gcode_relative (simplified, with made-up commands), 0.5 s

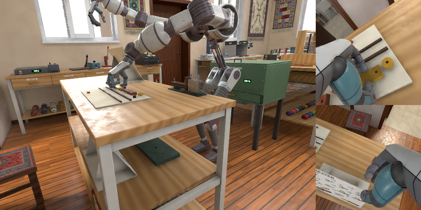R 853 -383 1299, -51 19 -84, 86 11 -50, 30, tips 21 33 153, 30 83 154, 6 83 154. L 884 165 827, 0 1 -100, -99 -14 0, 13, tips 24 -34 133, 26 -81 135, 9 -54 87. Camera 1108 1272 1034, -39 -88 -29, -91 42 -4

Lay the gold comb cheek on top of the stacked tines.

T1 G91 G1 X0.0 Y-0.1 Z0.0 A0.0 B0.0 C0.0 S29.4
T2 G91 G1 X-0.1 Y-0.2 Z13.2 A0.0 B0.0 C0.0 S0.2
T2 M100 (middle) 0.0 -0.2 -5.1
